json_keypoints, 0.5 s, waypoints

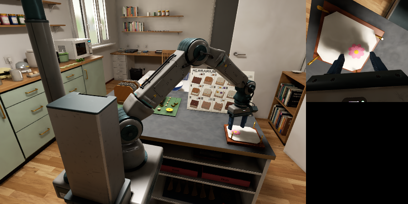R 411 -472 64, 0 -1 -100, -51 86 -1, 66. Base. Camera -451 -258 560, 87 25 -42, 27 -96 -1
{"arm": {"points": [411.1, -470.6, 183.6, 432.5, -508.7, 63.8, 388.8, -434.3, 63.4]}, "base": [0.0, 0.0, 0.000]}

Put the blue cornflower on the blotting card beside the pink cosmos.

{"arm": {"points": [453.3, -323.0, 213.0, 474.7, -360.5, 93.0, 431.0, -286.1, 93.0]}}
